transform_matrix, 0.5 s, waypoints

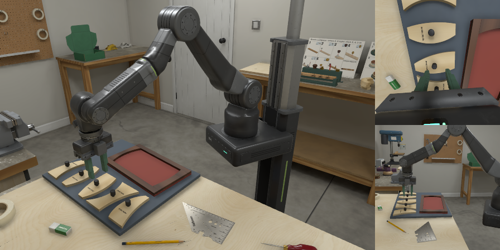R 678 105 90, 0 0 -100, -89 -46 0, 40. Camera 721 930 594, -37 -84 -41, -91 41 -2
matrix: 0.458 -0.889 -0.003 0.678 -0.889 -0.458 -0.001 0.105 -0.001 0.003 -1.000 0.090; gripper: 0.040

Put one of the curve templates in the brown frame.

matrix: 0.444 -0.896 0.001 0.689 -0.896 -0.444 -0.003 0.100 0.003 0.000 -1.000 0.085
